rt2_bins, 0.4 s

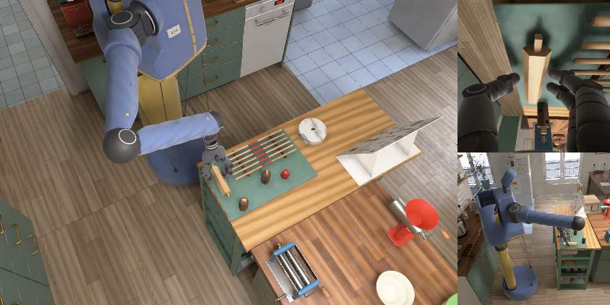R 621 -329 934, 36 -19 -91, 46 89 0, 54, tips 0 -39 176, 15 37 178, -15 37 178. Base. Camera 1072 -910 2419, -29 42 -86, 80 60 3

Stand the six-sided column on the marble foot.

0 129 127 125 128 128 128 173 128 131 128 128 125 128 128 125 128 128 128 128
